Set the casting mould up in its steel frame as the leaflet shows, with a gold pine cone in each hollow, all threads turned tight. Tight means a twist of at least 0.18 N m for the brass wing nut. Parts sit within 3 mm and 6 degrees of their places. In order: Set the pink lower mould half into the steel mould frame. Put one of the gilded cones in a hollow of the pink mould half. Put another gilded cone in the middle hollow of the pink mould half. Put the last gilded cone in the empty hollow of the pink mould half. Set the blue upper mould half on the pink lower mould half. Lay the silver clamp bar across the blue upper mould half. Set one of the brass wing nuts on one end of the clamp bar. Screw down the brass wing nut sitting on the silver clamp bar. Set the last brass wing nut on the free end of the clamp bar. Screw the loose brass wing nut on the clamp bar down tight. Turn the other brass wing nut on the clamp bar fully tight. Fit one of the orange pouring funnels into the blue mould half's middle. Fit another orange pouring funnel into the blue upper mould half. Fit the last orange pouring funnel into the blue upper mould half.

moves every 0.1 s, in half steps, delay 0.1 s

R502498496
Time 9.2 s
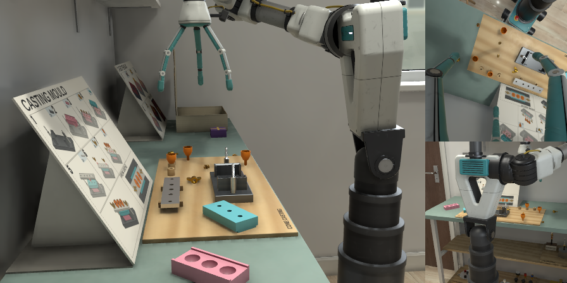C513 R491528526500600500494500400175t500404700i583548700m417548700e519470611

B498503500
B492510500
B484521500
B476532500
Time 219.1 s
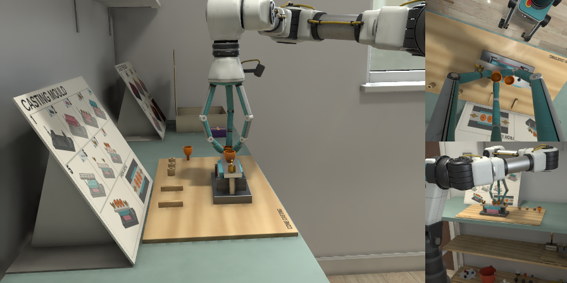C513 R509561490500600499484499401021t500483699i515509699m486509699e556491568

Ri492494497m508494498
R501498498
hold
hold
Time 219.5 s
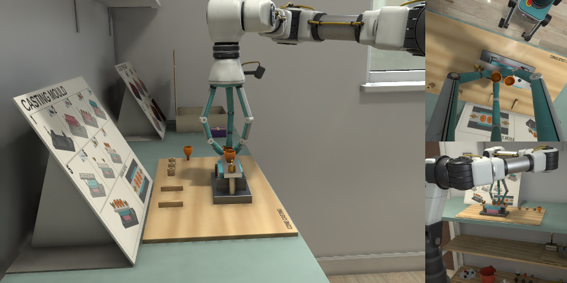C513 R509561490500600499484499401021t500483699i515508699m485508700e556491568

R503498499
hold
hold
Rt500505499i493496498m507495498
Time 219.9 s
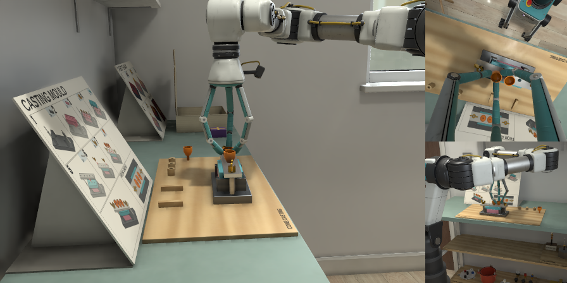C513 R509561490500600499484499401021t500483699i515508699m485508700e556491568

Rt500502499i497499499m503498499
Rt500499500i501500500m499500500
Rt500499500i501500500m499501500
Rt500498500i502501500m498501500
Rt500498500i502501500m498501500
R502498496t500498500
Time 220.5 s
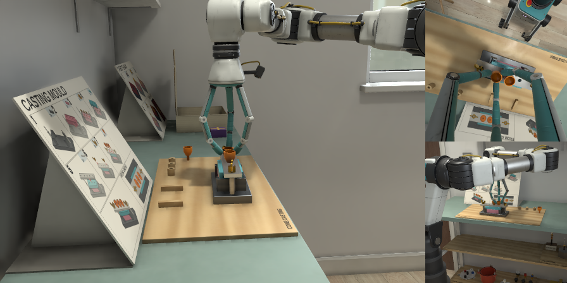C513 R509561490500600499484499401025t500482699i517509699m484510700e557491568

Rm498501500
Rt500499500
hold
Rt500499500
hold
Ri500501500
Rm500500499
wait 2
R503488499
R503478499
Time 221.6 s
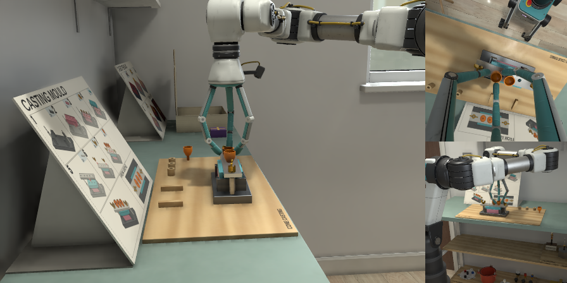C513 R509561490500600499484499401030t500479699i518511699m481511699e556491568

R499460506500502500500
R492450516500504500500
R480458542500514500500
R470476568500524500500t500497500i503501500m498501500
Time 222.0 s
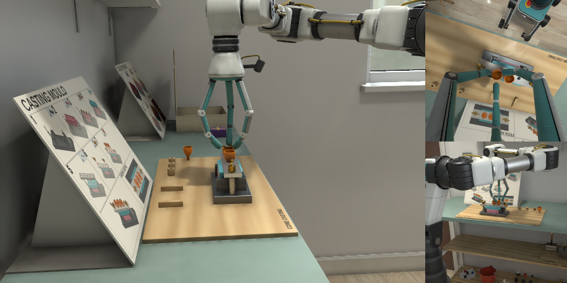C513 R509557490500600499484499401030t500479699i518511699m481511699e557489569

R459498591500534500500t500496500i504502500m497502500
R451514608500538500500
R447522617502540501500e540516537
R445526620502542501500e539514534
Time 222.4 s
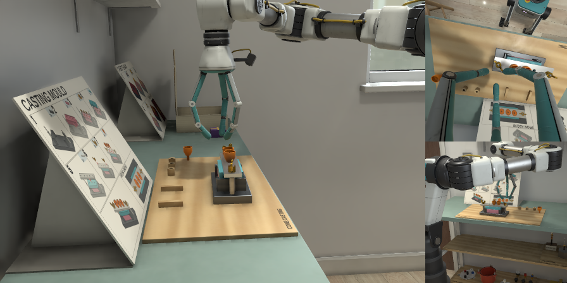C513 R503555503501600499469499405037t500475699i522513699m479513699e562490573

R445526622502542501500e532510526
R445526622502544501500
R446526623502542501500
R447528621502542501500
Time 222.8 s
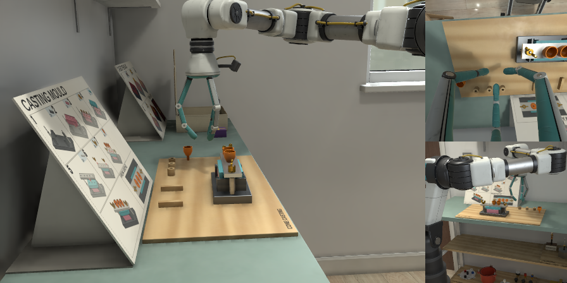C513 R494559522501600499449499414038t500475699i522513699m478513699e567491578

R451526614502540501500
R454522602502536501500
R465516579502528501500
R476510555504520502500
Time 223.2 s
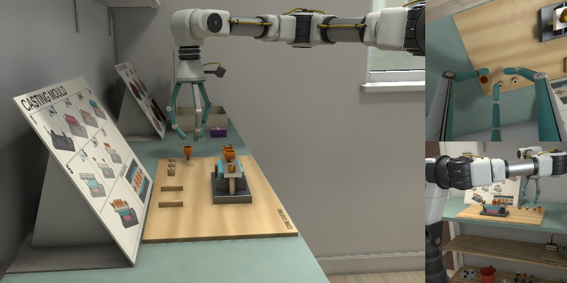C513 R486564540501600499431500427038t500475699i522513699m478513699e569494580

R487504532
hold
hold
hold
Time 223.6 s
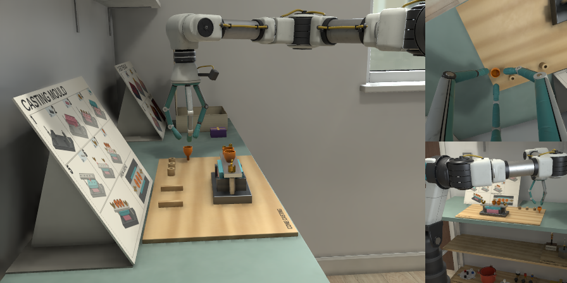C513 R483566548500600500425500434038t500475699i522513699m478513699e569495580

hold
R501506498
R501516498
R501530498e500508500
R501540498
